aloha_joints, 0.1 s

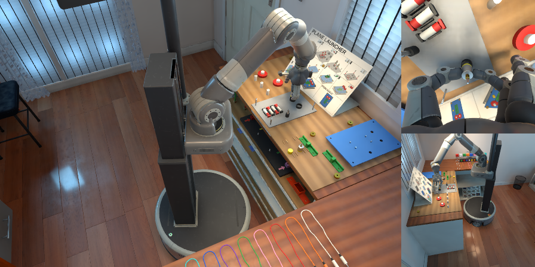R joints -21 43 21 97 -31 49 -45, 519 363 865, -1 5 -100, 13 99 5, 19, tips 0 -24 158, 30 100 174, 0 18 160, -30 94 176. Torso joints 757. Base. Camera 85 -848 1955, -5 65 -76, 100 1 -5
[-0.369, 0.759, 0.375, 1.686, -0.541, 0.852, -0.786, 0.12, 0.000, -0.024, 0.158, 0.030, 0.100, 0.174, 0.000, 0.018, 0.160, -0.030, 0.094, 0.176, 0.757, 0.000, 0.000, 0.000]

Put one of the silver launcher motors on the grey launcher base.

[-0.371, 0.769, 0.369, 1.681, -0.544, 0.839, -0.780, 0.02, 0.000, -0.019, 0.155, 0.030, 0.101, 0.174, 0.000, 0.009, 0.156, -0.030, 0.094, 0.177, 0.757, 0.000, 0.000, 0.000]
